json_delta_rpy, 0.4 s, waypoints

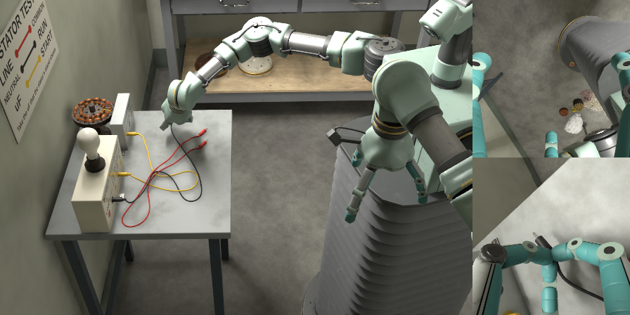R 564 -560 43, 9 -57 -81, -12 81 -58, 2, tips 0 -6 130, 9 4 132, -10 4 133. L 307 229 426, 0 0 -100, 0 -100 0, 142, tips 0 82 147, 71 -41 147, -71 -41 147. Base. Camera 737 810 1160, -20 -70 -69, -96 29 -2

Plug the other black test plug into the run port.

{"right": {"position": {"x": 21.6, "y": -1.2, "z": 25.9}, "rotation": {"roll": -3.7, "pitch": -2.0, "yaw": 25.2}, "grip": 0.00, "thumb": {"thumb_x": 0.0, "thumb_y": 0.7, "thumb_z": -0.6}, "index": {"index_x": -6.8, "index_y": -2.1, "index_z": -4.2}, "middle": {"middle_x": 6.9, "middle_y": -1.9, "middle_z": -5.2}}, "left": {"position": {"x": -0.6, "y": 0.0, "z": 0.0}, "rotation": {"roll": -0.1, "pitch": -0.1, "yaw": 0.0}}, "base": {"forward": 0.1, "left": 0.0, "turn_left": 0.0}}
